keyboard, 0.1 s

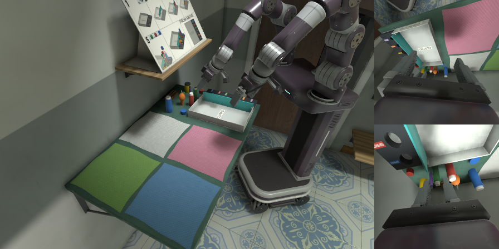R 69 591 1045, -44 87 23, -47 -1 -88, 33. L 218 488 755, -22 93 30, -80 0 -60, 94. Base. Camera 704, -1 64 77, 100 1 0

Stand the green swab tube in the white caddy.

R> f1
